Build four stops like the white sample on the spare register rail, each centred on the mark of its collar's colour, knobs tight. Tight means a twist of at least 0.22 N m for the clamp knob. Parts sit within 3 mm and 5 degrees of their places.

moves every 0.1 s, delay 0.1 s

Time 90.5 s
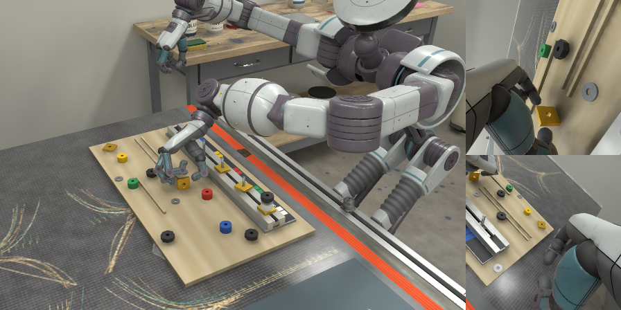C531 R450657645500600500437501423010t524537633i526579635m509555592e512639763 L467690532517577439595504532028t524475633i525408635m509445593e567625493

L500511501
L500509500
hold
hold
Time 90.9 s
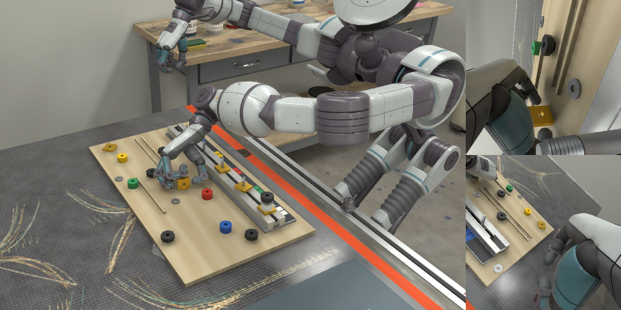C531 R450657645500600500437500423010t524537633i526579635m509555592e512639763 L467693532520571432595504532028t524475633i525408635m509445593e561625499

hold
Lt500497500i500503500
Lt500495500i500505500
Li500505500
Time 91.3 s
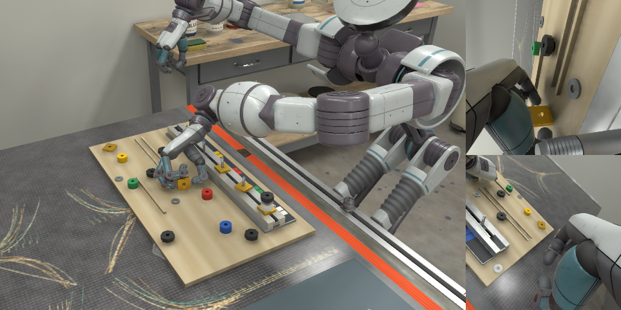C531 R450657645500600500437500423010t524537633i526579635m509555592e512639763 L467693532520571432595504532024t524472633i525411635m509445593e561625499

Lt500497500i501505500
Lt500498500i501505500
Lt500498500i501505500
Lt500498500i499500500
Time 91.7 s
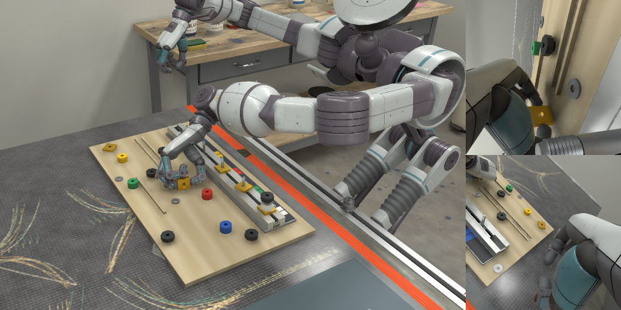C531 R450657645500600500437500423010t524537633i526579635m509555592e512639763 L467693532520571432595504532018t524469633i526417635m509445593e561625499

Lt500501500i500501500
Lt500499499i500503499m500500499
Lt500496499i501506498m500501496
Lt500494498i501507497
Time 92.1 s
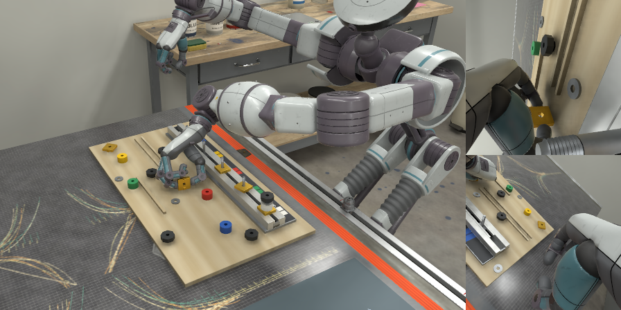C531 R450657645500600500437500423010t524537633i526579635m509555592e512639763 L467693532520571432595503532017t524469633i526418635m509445592e561625499

Lm500500496
Li501505499m500500496
Lt500498500i500503500m500500496
Lm500500496
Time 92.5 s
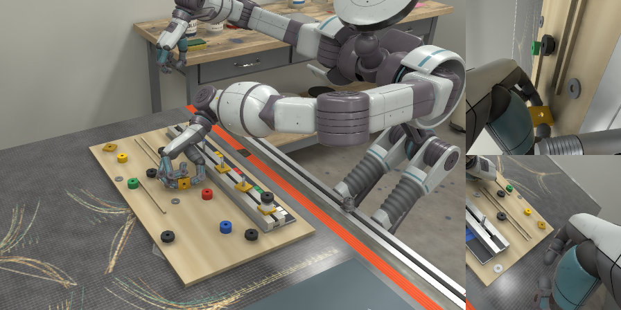C531 R450657645500600500437500423010t524537633i526579635m509555592e512639763 L467693532520571432595503532015t524467633i526418635m509446586e561625499

Lm500500496
Lt500498499m500499497
hold
hold
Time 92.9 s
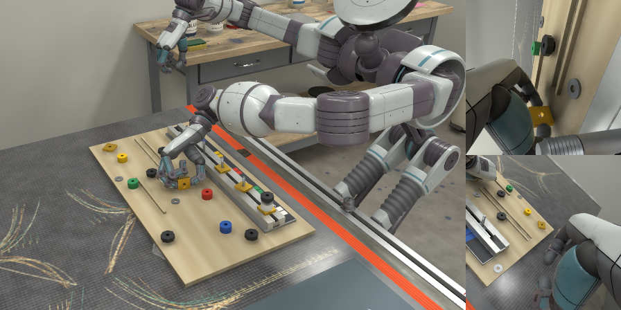C531 R450657645500600500437500423010t524537633i526579635m509555592e512639763 L467693532520571432595504532016t524468634i526418636m509445582e561625499

hold
L500494500
L500488500501500501500
L500489499507497503500
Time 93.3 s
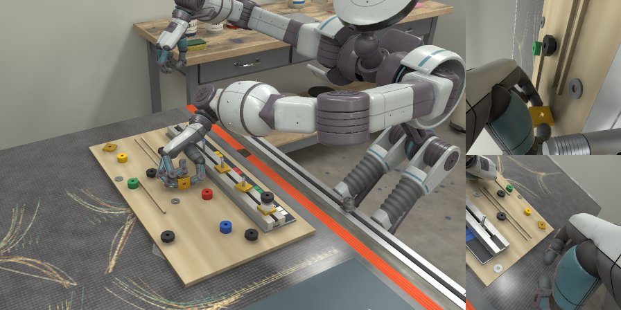C531 R450657645500600500437500423010t524537633i526579635m509555592e512639763 L467692532520571432595504532016t524468633i526418636m509445581e561625499

L500494498513494505500
L500498498516492507500i501505498e513508486
L500500498517491508500t500497499i501506498m500500499
L501499498518491509500t500496498m500499498
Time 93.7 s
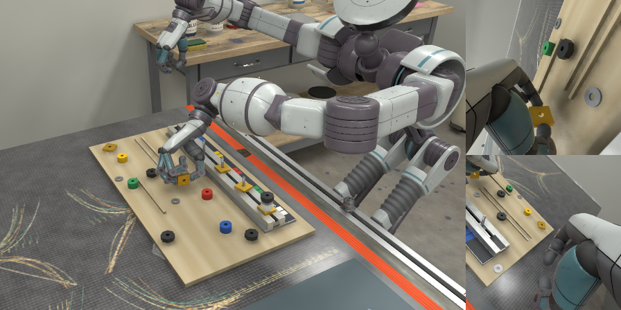C531 R450657645500600500437500423010t524537633i526579635m509555592e512639763 L467690532519583448591504541016t524468633i526418636m509445581e565626495

L501500498518491510500t500495498i501507497
L501500498518491510500m500500498e518516483
L501501498517491511500t500494498i501508497m500500499
L501501498517491511500
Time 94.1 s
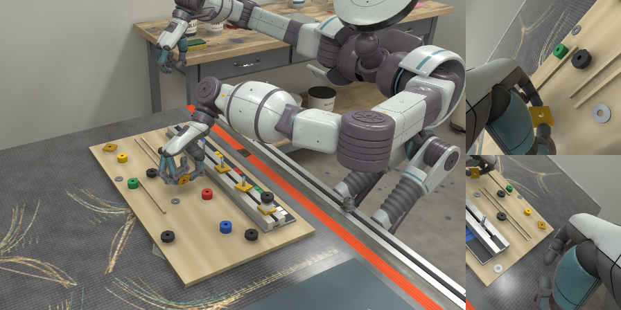C531 R450657645500600500437500423010t524537633i526579635m509555592e512639763 L467691532512596474584505554016t524467633i526418635m509444579e572633488

L501501498516491512500t501494498e521517484
L502501498516491513500
L502501498516491513500
L502503498515491513500
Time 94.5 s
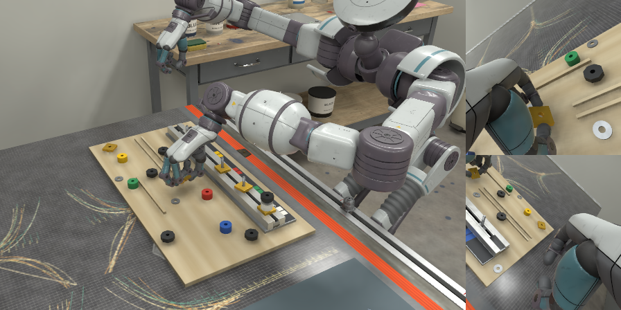C531 R450657645500600500437500423010t524537633i526579635m509555592e512639763 L467691533496600497576505565016t524467633i526418635m509444579e581640481

L501503499515491514500e523520487
L501503500514491515500
L501503499514491515500
L502504499513491516500
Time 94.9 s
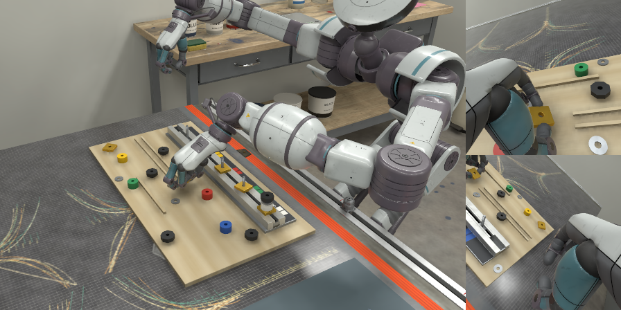C531 R450657645500600500437500423010t524537633i526579635m509555592e512639763 L467692533475595516565505576016t524467634i526418635m509444579e590649476

L502504499513491516500e522523492
L501504500512491516500e521522493
L501505500511491516500
L501505500510492516500
